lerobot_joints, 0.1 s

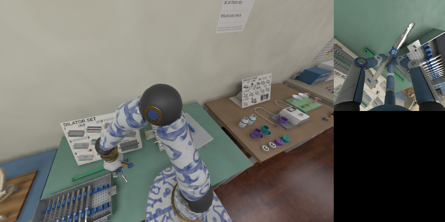R joints -18 23 34 124 -16 33 -52, 310 300 118, 0 11 -99, -42 90 10, 8, tips 0 -18 147, 6 7 143, -6 7 143. Torso joints 580. Base. Camera 17 123 768, 67 -25 -70, -34 -94 0
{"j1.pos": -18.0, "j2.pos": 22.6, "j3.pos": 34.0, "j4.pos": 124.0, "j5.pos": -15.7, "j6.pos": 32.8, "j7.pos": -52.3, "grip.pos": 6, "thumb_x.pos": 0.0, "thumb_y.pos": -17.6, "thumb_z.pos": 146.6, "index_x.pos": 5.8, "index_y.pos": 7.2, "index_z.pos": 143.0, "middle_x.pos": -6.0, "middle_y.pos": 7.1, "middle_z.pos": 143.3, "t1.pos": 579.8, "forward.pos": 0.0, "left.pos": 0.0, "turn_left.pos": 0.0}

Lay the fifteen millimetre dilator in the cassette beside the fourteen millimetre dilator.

{"j1.pos": -29.3, "j2.pos": 26.3, "j3.pos": 30.7, "j4.pos": 118.5, "j5.pos": -15.8, "j6.pos": 33.2, "j7.pos": -36.5, "grip.pos": 0, "thumb_x.pos": 0.0, "thumb_y.pos": -0.8, "thumb_z.pos": 137.7, "index_x.pos": -5.6, "index_y.pos": -3.0, "index_z.pos": 134.3, "middle_x.pos": 5.7, "middle_y.pos": -3.9, "middle_z.pos": 134.4, "t1.pos": 579.9, "forward.pos": 0.0, "left.pos": 0.0, "turn_left.pos": 0.0}
